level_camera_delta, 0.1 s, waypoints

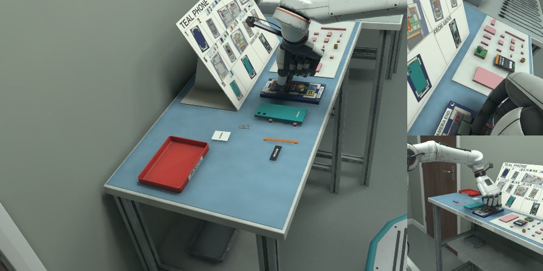R 137 693 1047, -25 97 -8, 49 19 85, 0, tips 24 53 155, 26 80 157, 9 65 89, -15 61 79, -31 60 72. Base. Camera 710, -9 63 77, 99 15 0

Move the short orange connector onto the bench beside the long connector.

R500493500501500499500t502508496i502492496m500499501r500501500l501499501 B500500500
